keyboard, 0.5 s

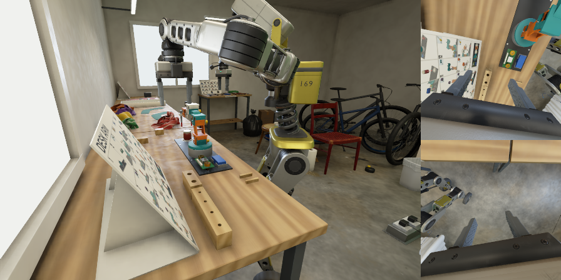R 85 85 1338, 0 100 0, -59 0 81, 64. L -116 81 653, 0 100 0, 92 0 39, 80. Base. Camera 352, 0 32 95, 100 1 0

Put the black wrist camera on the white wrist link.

esc
